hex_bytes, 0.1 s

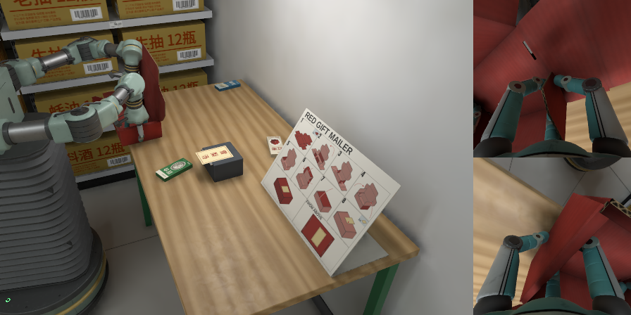R -385 804 1275, -4 99 10, -42 -11 90, 6, tips 0 -14 145, 9 7 142, -4 7 146. L -468 774 1504, -17 98 -7, -41 -1 91, 7, tips 0 12 143, 3 -7 141, -12 -7 145. Base. Camera 828, 0 58 82, 100 0 0

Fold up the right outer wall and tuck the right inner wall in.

800800800800800800FFF80080080080C80E8067F280A8088417B078985C7EC809CCC80081680C8177FF80D800800800800800800
